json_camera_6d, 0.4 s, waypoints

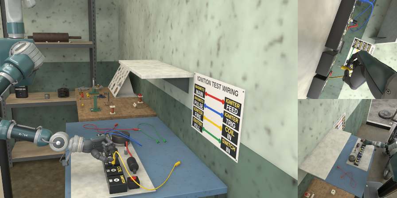R -126 230 1064, 81 44 -38, 52 -28 81, 0, tips 18 35 106, 20 56 108, 6 45 62, -10 43 56, -22 42 51. Base. Camera 584, 2 -97 -25
{"arm": {"position": [-0.126, 0.230, 1.064], "rotation": [-0.253, 0.854, 0.454, 0.522, -0.275, 0.807], "gripper": 0.000, "thumb": [0.018, 0.035, 0.106], "index": [0.020, 0.056, 0.108], "middle": [0.006, 0.045, 0.062], "ring": [-0.010, 0.043, 0.056], "little": [-0.022, 0.042, 0.051]}, "base": [0.000, 0.000, 0.000]}

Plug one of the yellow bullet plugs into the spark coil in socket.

{"arm": {"position": [-0.126, 0.244, 1.070], "rotation": [-0.235, 0.850, 0.472, 0.529, -0.295, 0.796], "gripper": 0.000, "thumb": [0.019, 0.043, 0.103], "index": [0.021, 0.048, 0.103], "middle": [0.006, 0.045, 0.063], "ring": [-0.010, 0.043, 0.056], "little": [-0.021, 0.041, 0.051]}, "base": [0.000, 0.000, 0.000]}
